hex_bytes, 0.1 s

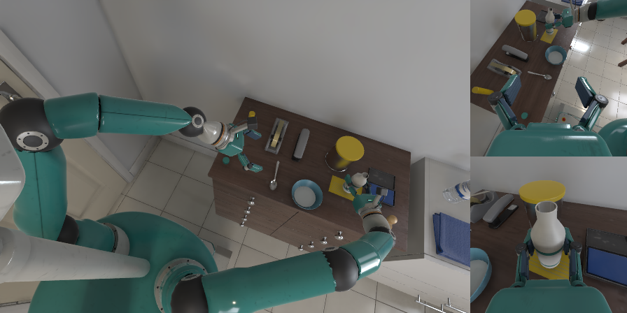R 498 807 322, 2 29 96, 100 -1 -2, 45. L 102 609 321, 79 62 -1, -2 0 -100, 96. Camera 891, 5 89 45, 100 -5 0

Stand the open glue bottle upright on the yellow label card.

7DA80080B8008008009F5800800800800800800000
